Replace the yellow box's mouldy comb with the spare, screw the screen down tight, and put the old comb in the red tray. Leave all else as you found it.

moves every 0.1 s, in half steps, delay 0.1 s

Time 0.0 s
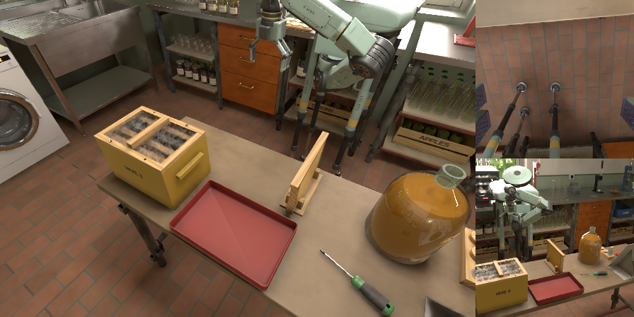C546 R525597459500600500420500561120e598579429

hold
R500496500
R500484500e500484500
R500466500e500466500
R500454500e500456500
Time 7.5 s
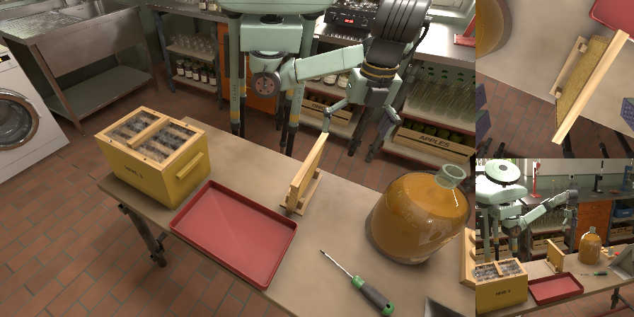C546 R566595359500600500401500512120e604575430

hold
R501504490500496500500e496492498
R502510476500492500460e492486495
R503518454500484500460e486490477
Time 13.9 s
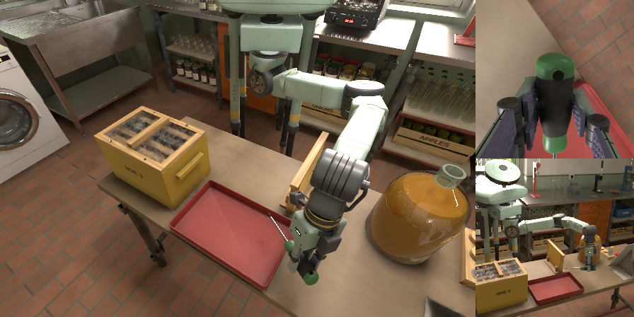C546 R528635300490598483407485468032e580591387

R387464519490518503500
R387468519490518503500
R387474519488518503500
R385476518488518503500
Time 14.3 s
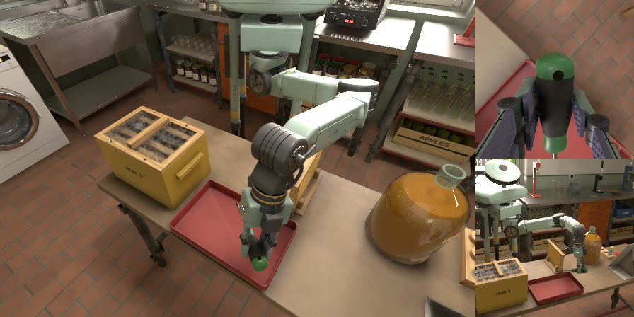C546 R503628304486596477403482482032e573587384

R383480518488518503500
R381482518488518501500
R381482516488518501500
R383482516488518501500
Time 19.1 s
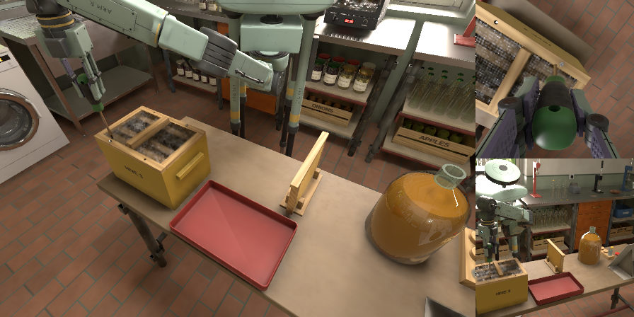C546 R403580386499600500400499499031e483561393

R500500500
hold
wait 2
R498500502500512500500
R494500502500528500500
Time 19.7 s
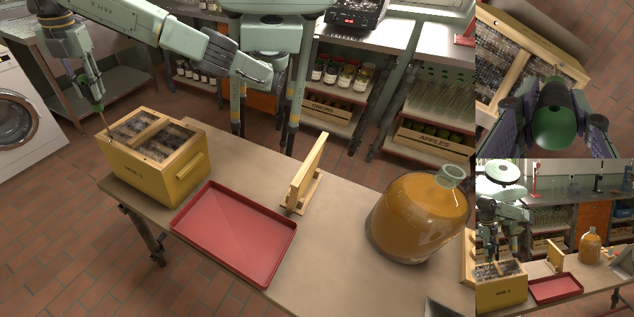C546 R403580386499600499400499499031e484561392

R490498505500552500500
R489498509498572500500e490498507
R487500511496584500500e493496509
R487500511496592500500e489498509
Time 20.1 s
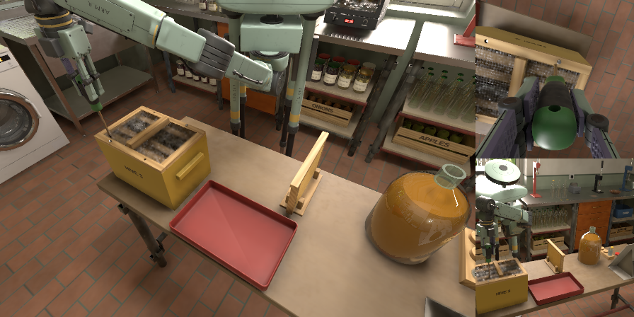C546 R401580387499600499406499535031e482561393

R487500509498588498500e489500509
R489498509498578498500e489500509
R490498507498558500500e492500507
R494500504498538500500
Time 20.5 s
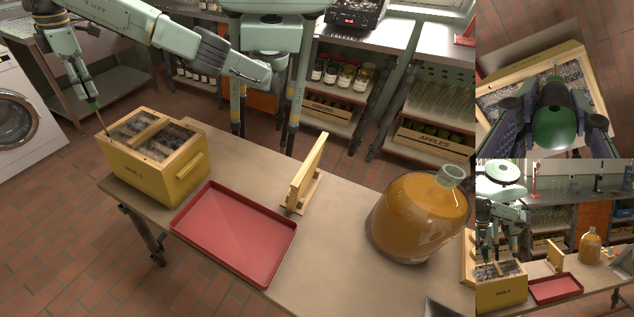C546 R398580390499600498448501585031e479561395

R498500502500518500500
hold
hold
R500500498500500500500
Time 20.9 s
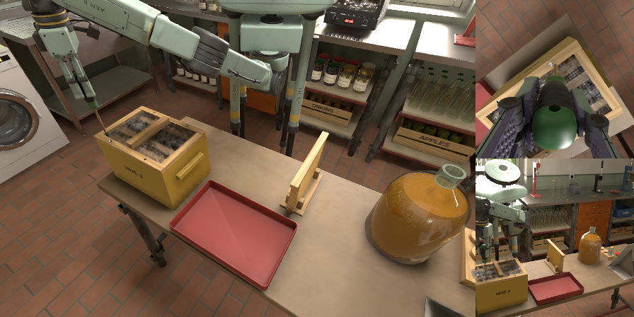C546 R398580390498600498463501593031e478561396

hold
hold
R500498502
hold
hold
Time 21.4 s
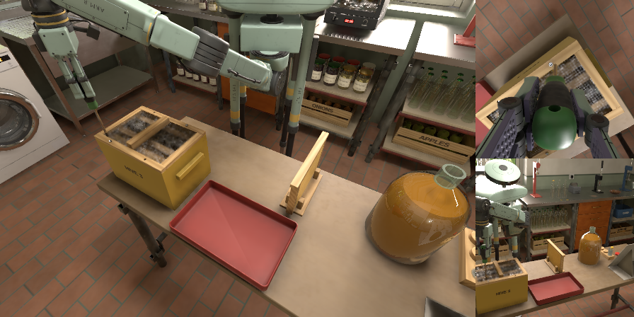C546 R397580390498600498463501593031e478561396

hold
R501502492500512498500
R503504488502524498500e502498502
R505506488502524498500e506498498
R505504492500518500500e506500494
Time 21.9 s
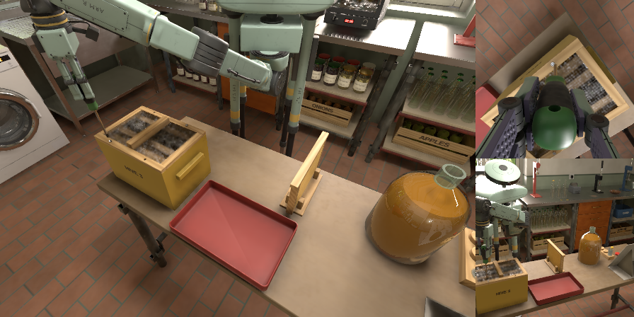C546 R398580389499600499472501596031e478561396

R502506496e506502494
R500508498500502500500
R500512500
R500512502500492500500
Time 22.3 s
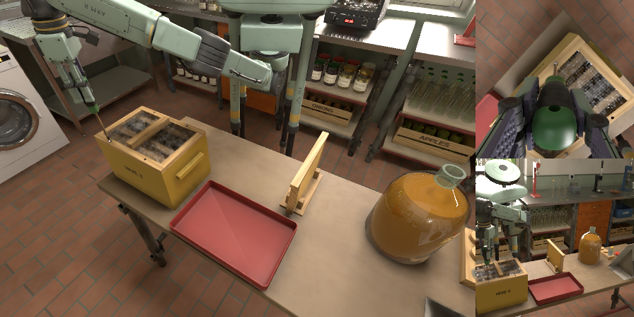C546 R398582388499600499480501598031e479561395

R500508500500454500500
R500508498500414500500
R500508496502396500500
R500508496502392500500
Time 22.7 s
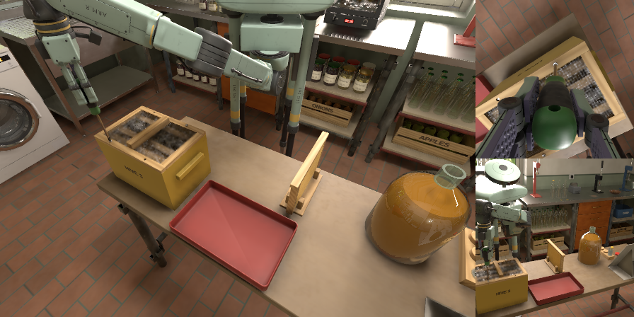C546 R399583388499600498448501586031e480561394

R500508498500392500500
R500506500500390498500
R500506500500392500500
R502506498500392500500e502498500
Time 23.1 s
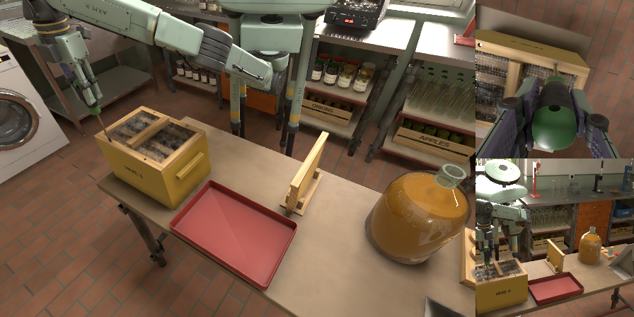C546 R399583388500600499402501520031e481559396

R502506498500390500500
R500506498502388500500e500504496
R500506500500388500500
R500506502500390498500e502504498
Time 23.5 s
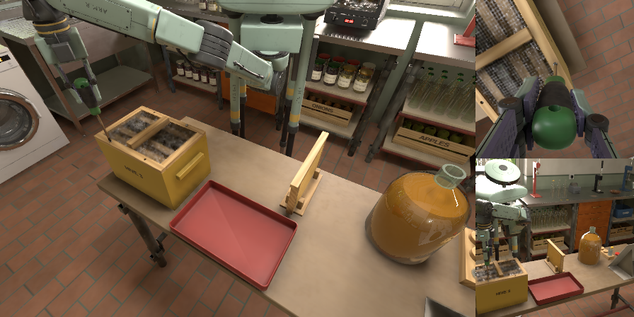C546 R399583387501600500419501442031e481558396

R500506500500390500500
R500506500500392500500e502504496
R500506500500390500500
R500506500500392500500e502504494
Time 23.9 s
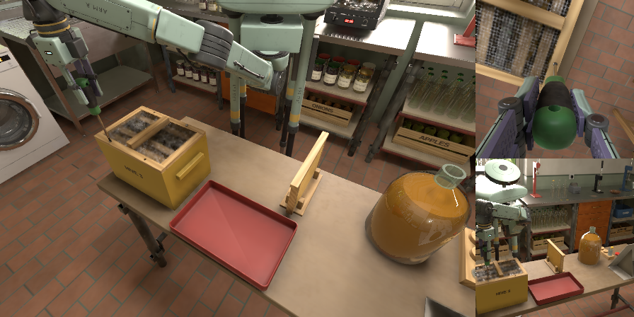C546 R399583388501600500488501401031e481558396

R498506500500388500500
R498506500502390500500e502502496
R498506500500392500500
R498506500500392500500e502504496
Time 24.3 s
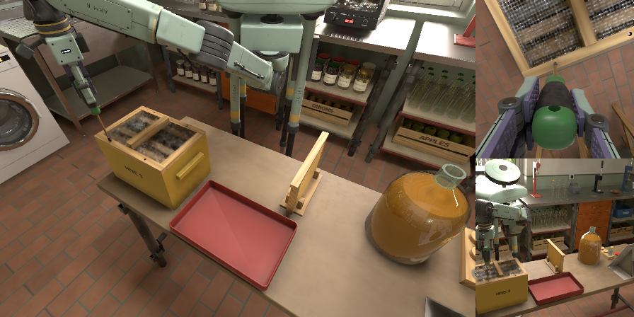C546 R399583388500600501557501418031e482558396

R498506498500392500500
R498506498502390500500e500504496
R498506498500392500500
R498506498500392498500e498504496
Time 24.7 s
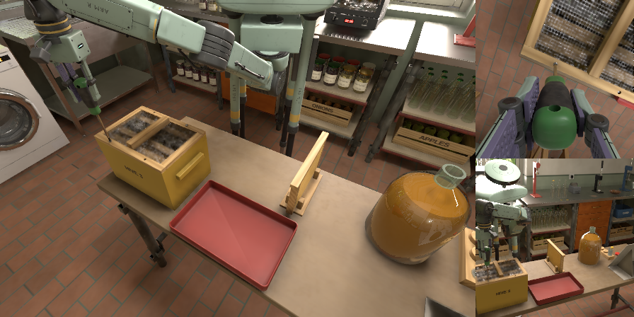C546 R399583388499600501599501486031e482558395

R498506498500390498500
R498506498500392498500e498504498
R498506498500392500500
R498506498500398500500e498504500
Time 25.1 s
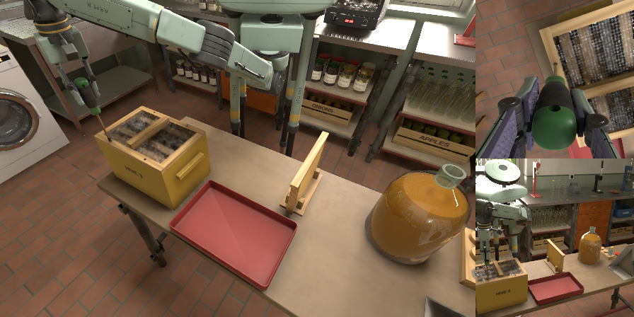C546 R399583388498600500570501571031e482558395

R498506498500436500500
hold
R500506498502496500500
hold
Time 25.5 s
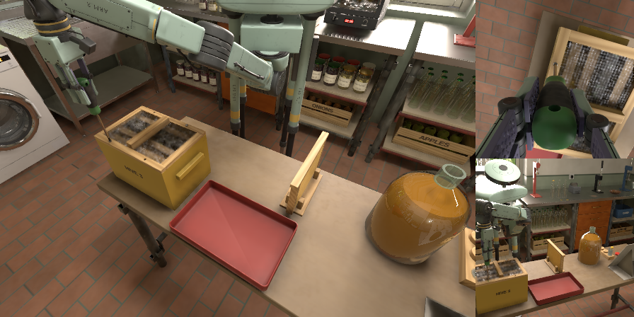C546 R399583388499600499529501596031e482558396

hold
R498498500
R498492500500508498500
R500490500500548500500
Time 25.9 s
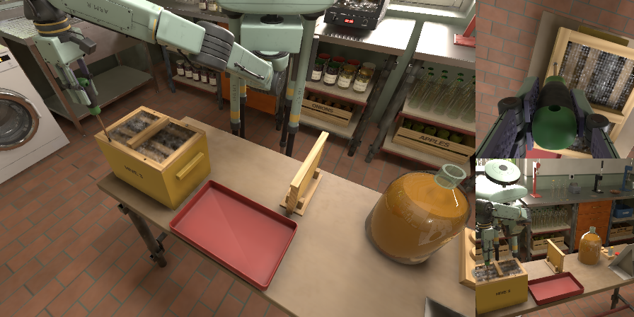C546 R399583388499600500528501596031e482558396

R502494502500592500500
R502498502500610500500
R500500502500612500500
R502500500500614500500
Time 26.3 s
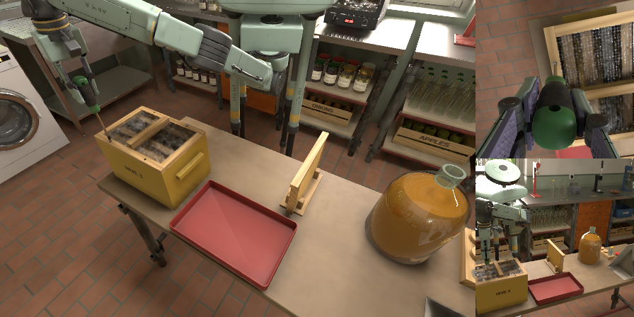C546 R399581388499600500568500573031e480560395

R502500500500612500500
R502500500500612500500
R502500500500610500500e502500500
R502500500500612502500
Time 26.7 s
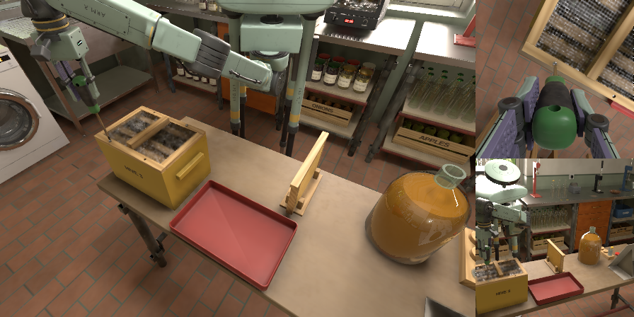C546 R399581388500600501599500485031e479562394

R502498500500612502500e502496500
R500500498500612500500e500494504
R500500498500612500500
R500500498500614500500e500496504
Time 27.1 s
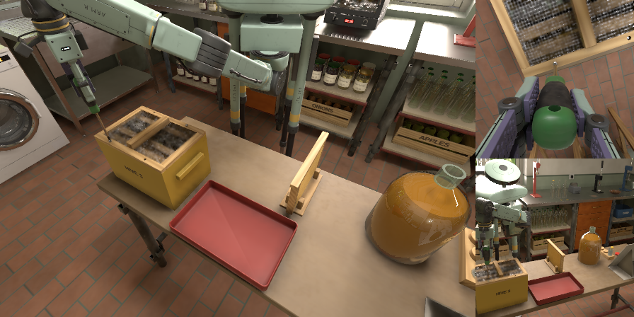C546 R399581388500600501553501415031e479561395

R500500498500614500500
R500498500500612500500e500496506
R500500498500612500500
R500498498500612500500e502500502
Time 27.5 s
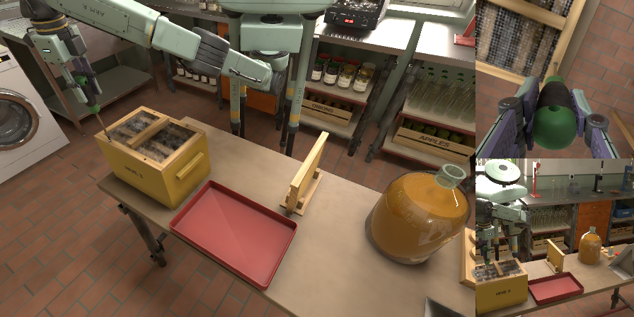C546 R399582388501600501480501402031e479561395

R498500498500616500500
R498500498500614500500e502500500
R498500500500614500500
R500498500500614502500e502498498
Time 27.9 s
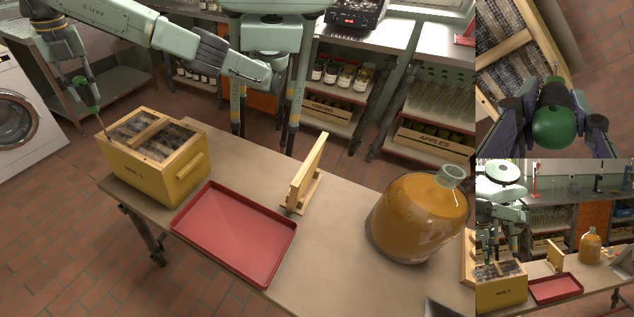C546 R399582387501600499408501461031e479561395

R498500500500612500500
R498500500500612500500e500502500
R498502502500606500500
R500506500500566500500
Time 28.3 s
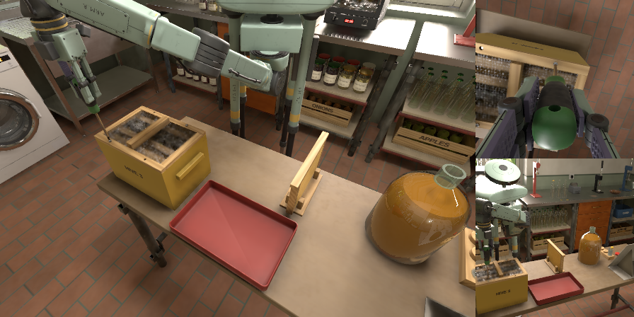C546 R399582387500600499410501544031e479561395

R500512500500516500500
R500510500500456500500
R502508500500410498500
R500508498502390498500
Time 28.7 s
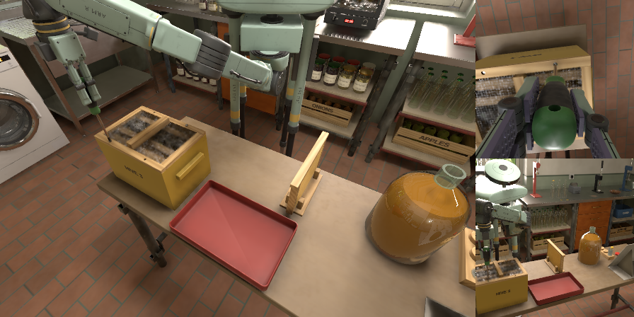C546 R399582388500600499418500557031e480562394

R502504498502386500500
R502504500500384500500
R500506502500386498500
R500504500500386498500
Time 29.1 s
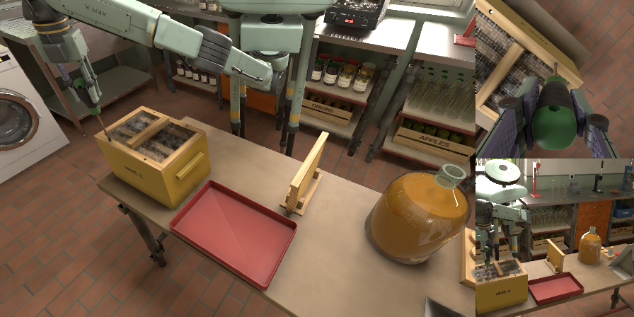C546 R399583387500600499403500476031e480560395

R500504502500386500500
R502504502500384500500e504500498
R500506502500386500500
R500504500500384500500e502502496
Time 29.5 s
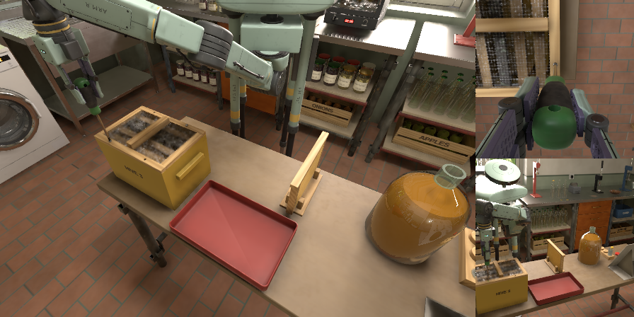C546 R399583388501600500455500411031e481558396

R498504500500384500500
R498504500500384500500e502502496
R498506500500386500500
R498504500500386500500e504502496
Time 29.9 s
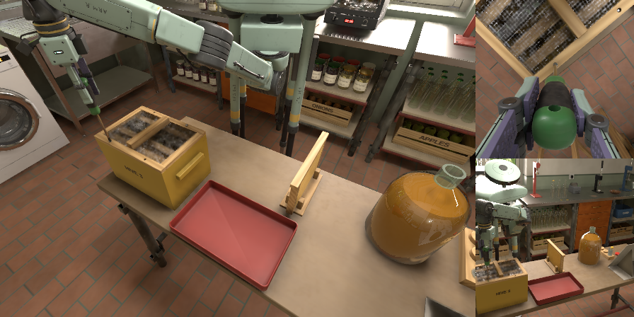C546 R399583388501600501539501408031e481558396

R498504500500386500500
R498504500500386500500e502504496
R498506500500384500500
R498504498500384500500e500502498
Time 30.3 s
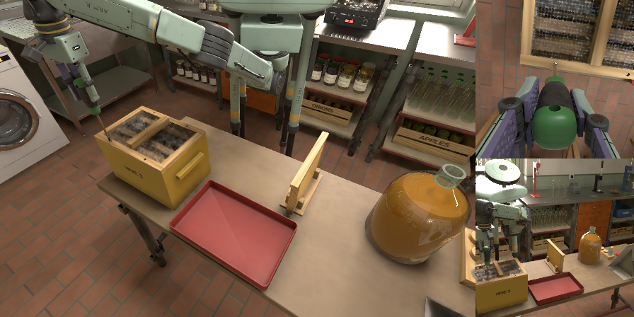C546 R399583388499600501595501469031e482558395

R498504498500384500500
R498506498500384498500e498504498
R498506498500384498500
R498506498500386498500e498504500
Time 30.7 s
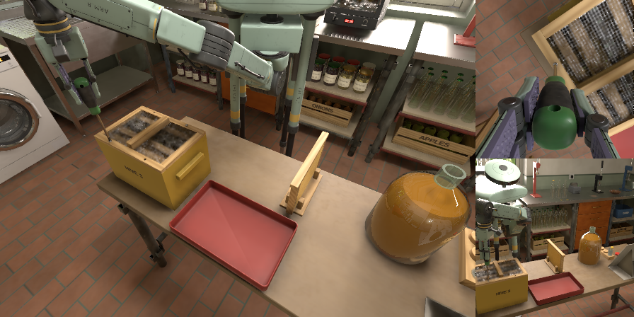C546 R399583388499600500585501553031e482558395

R498506498500390500500
R500506498500430500500e498504496
hold
hold
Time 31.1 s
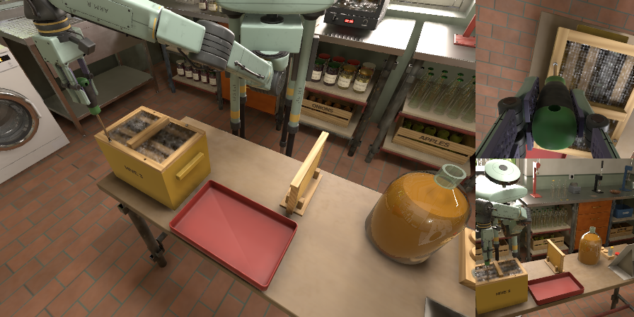C546 R399583388498600499530501595031e482558395

hold
R500498498500498498500
R500492498500506498500
R500490500500548500500
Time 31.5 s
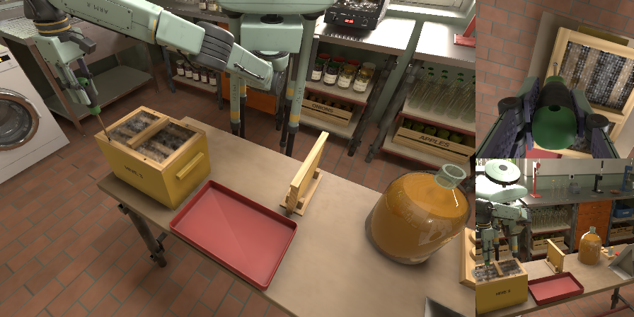C546 R398583388499600500528501596031e481558395

R500494502500590500500
R500500502500608500500
R502500502500614500500
R502500502500616500500
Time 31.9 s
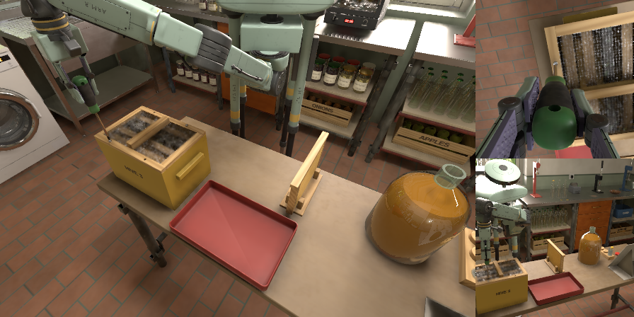C546 R399581388499600500575501566031e480560395

R502500500500614500500
R502500500500614500500
R502500500500614500500e502498502
R500500500500614500500
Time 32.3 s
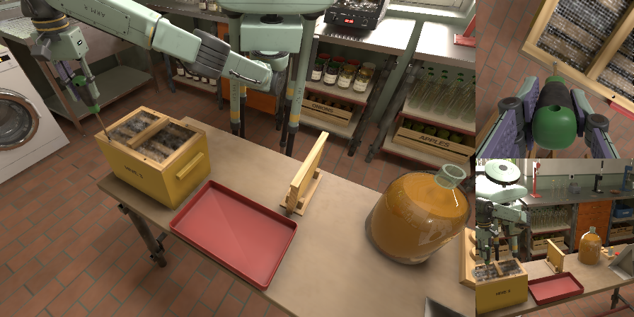C546 R399581388500600501599500486031e479562394

R502498500500612502500e502494502
R502500498500614500500
R502498498500612500500e500494504
R500500500500614500500
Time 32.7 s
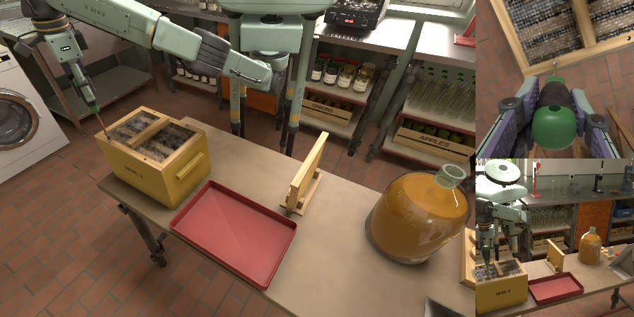C546 R400581388501600501553501415031e479562395

R500500498500612502500e502496502
R500500498500612500500
R500498498500612500500e498496502
R498500498500610500500
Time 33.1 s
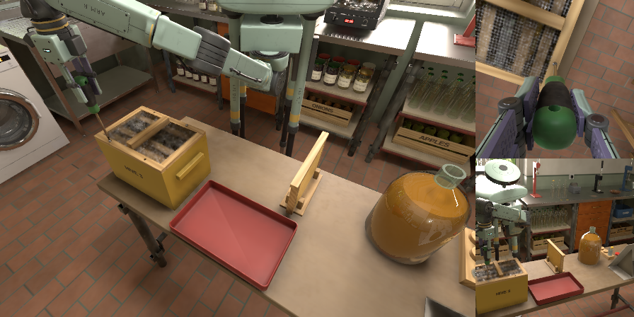C546 R400581388501600500469501405031e479561395

R498500498500614500500e500500502
R498500500500612500500
R498498500500610500500e500500502
R498500500500614500500
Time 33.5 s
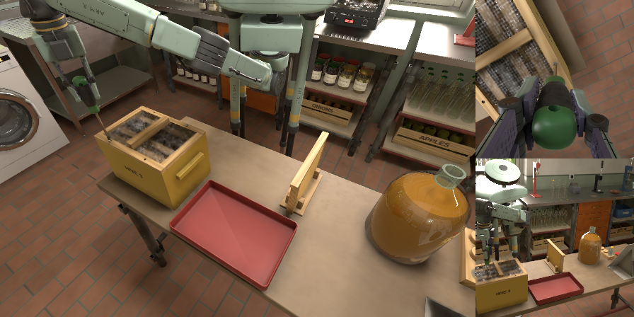C546 R399581387501600499408501460031e479561395

R500500500500614500500e502500498
R498500500500616500500
R498500500500604500500
R500506500500564500500e504502496
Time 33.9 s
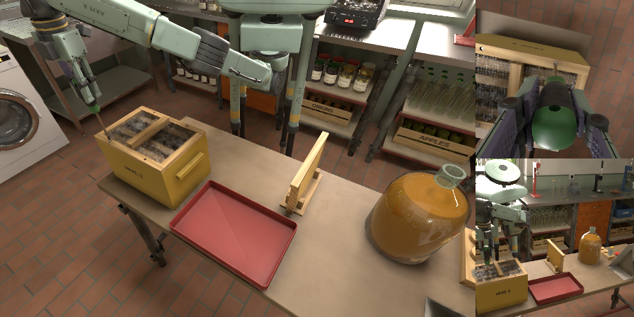C546 R399581387500600499411501545031e479561395

R500512500500514500500
R502508500500456500500
R502508500500410500500
R500508498502390498500
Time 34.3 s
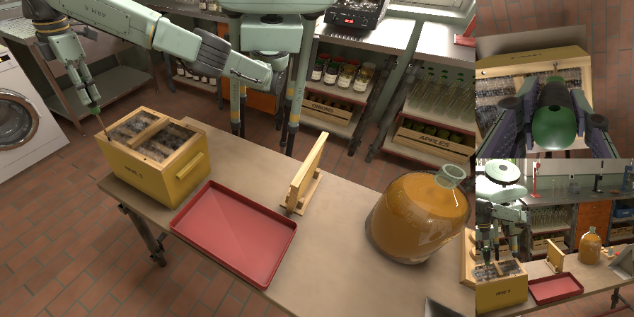C546 R399582388500600499418500557031e480561394

R500506498502386498500
R500504500500384498500
R502504502500384500500
R502504502500386500500
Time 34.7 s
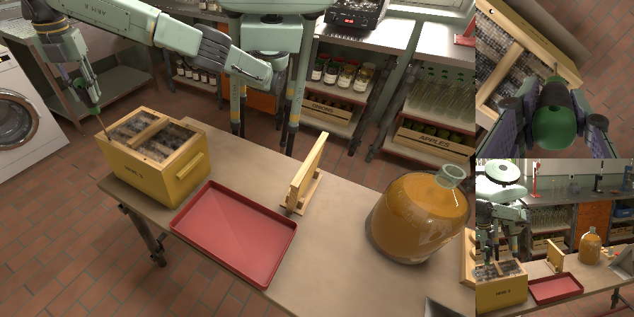C546 R399583387501600499403501475031e480559396

R500504500500386500500e502500498
R500504500500388498500
R500504502500384500500e502504496
R500504502500384500500
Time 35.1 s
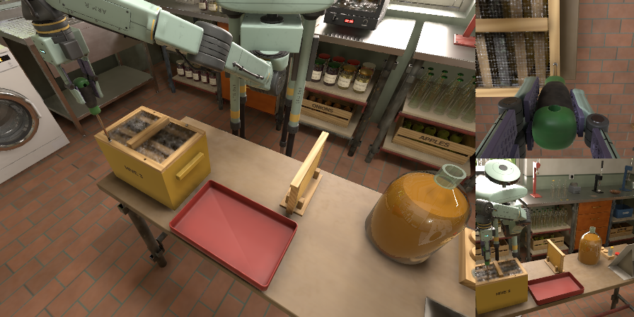C546 R399583388501600500454501411031e481558396

R500504500500386500500e502502498
R498504500500386500500
R498504500500386500500e502502496
R498504500500386500500
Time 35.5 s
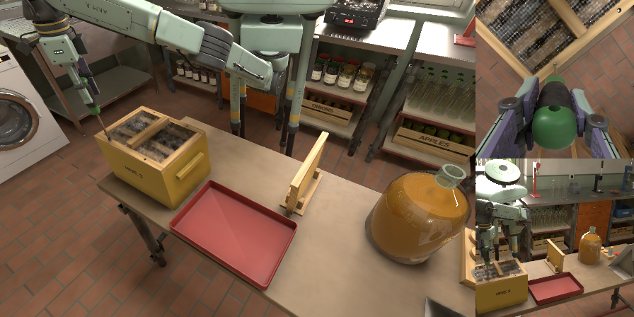C546 R399583388500600501539501408031e481558396

R498504500500384500500e504502496
R498504500500384500500
R498504500500386500500e502502496
R498504500500384498500
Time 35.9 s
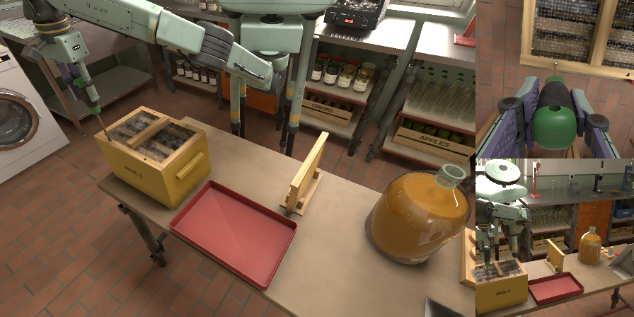C546 R399583388499600501595501469031e482558396

R498504498500386498500e498504498
R498504498500386500500
R498506498500386500500e500504498
R498506498500384498500
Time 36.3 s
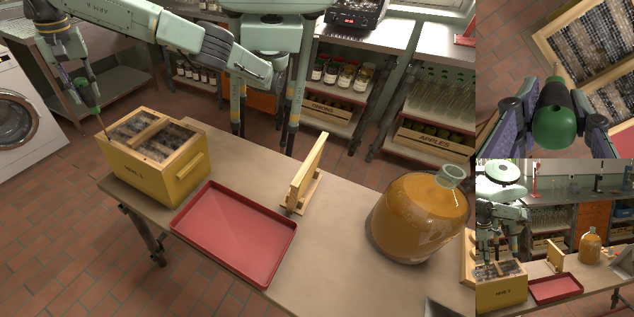C546 R399582388499600501585501552031e482558395

R498504498500392498500e496504500
R500506498500430500500
R500506498500476500500
hold
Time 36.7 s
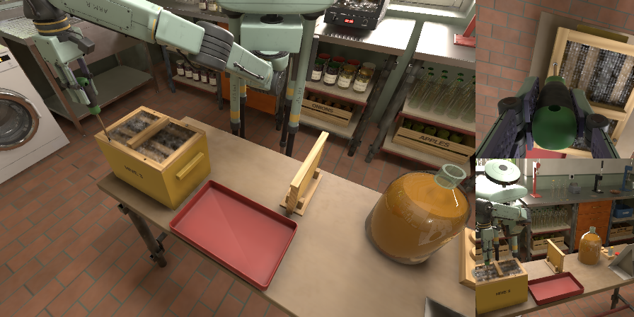C546 R399582388498600499530501595031e482558395

hold
R500498498
R500490498500508498500
R500490500500548500500
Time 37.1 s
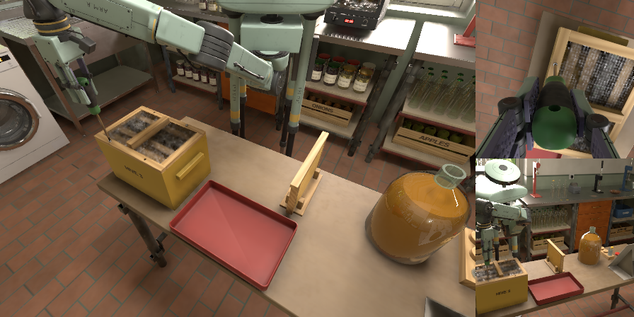C546 R398582388499600500528501596031e482558396

R500496504500590500500
R502500502500608500500
R500500502500614500500
R502500502500610500500
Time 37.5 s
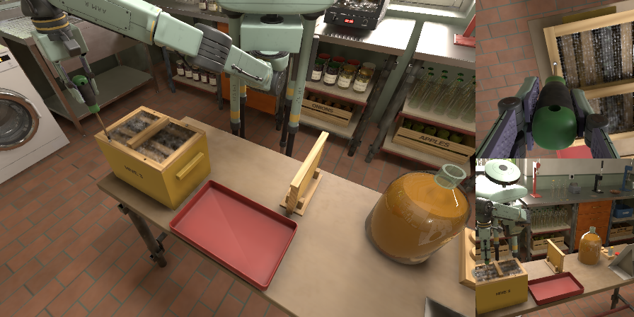C546 R399581388499600500576501565031e480560395

R502500500500612500500
R502500500500614500500
R502500500500612500500e500498502
R502500500500612500500
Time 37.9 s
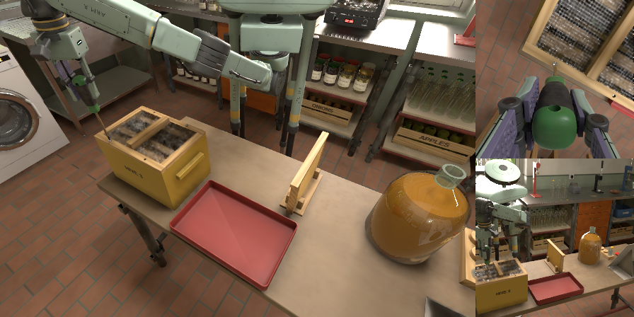C546 R399581388500600501599500484031e479562394

R502498498500612502500e502494502
R500500498500612502500
R500500498500614500500e500494504
R500500500500612500500
